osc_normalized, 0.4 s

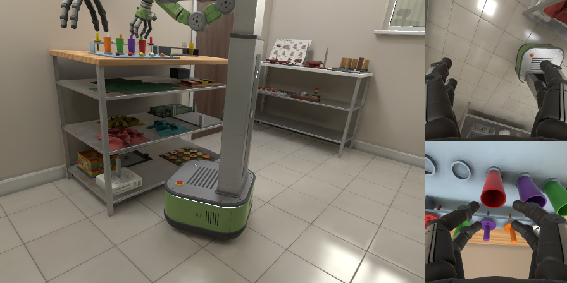R 538 -160 979, 33 -8 -94, 24 97 0, 49, tips 18 -32 147, 18 32 146, -18 32 147, -18 -32 146. L 333 505 987, 0 0 -100, 0 -100 0, 126, tips 18 74 147, 18 -74 147, -18 -74 147, -18 74 147. Base. Camera -342 1299 962, 25 -91 -34, -95 -29 7

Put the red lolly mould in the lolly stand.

[-0.016, -0.018, -0.110, 0.000, 0.000, 0.000, 0.41, 0.000, 0.055, 0.000, 0.000, -0.048, 0.000, 0.000, -0.047, -0.002, 0.000, 0.047, -0.004, 0.000, 0.000, 0.000, 0.000, 0.000, 0.000, -1.00, 0.000, 0.000, 0.000, 0.000, 0.000, 0.000, 0.000, 0.000, 0.000, 0.000, 0.000, 0.000, 0.000, 0.000, 0.000]
